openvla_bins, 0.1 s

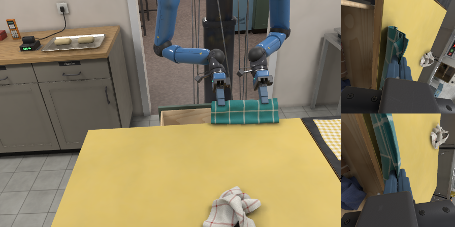R 211 -40 1276, 4 93 -35, -6 -35 -93, 6. L 389 -49 1270, 4 94 -35, -6 -35 -94, 4. Base. Camera 1547, -7 -84 -54

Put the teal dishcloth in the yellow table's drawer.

128 124 132 137 128 127 18 128 123 132 136 127 128 0 128 128 128
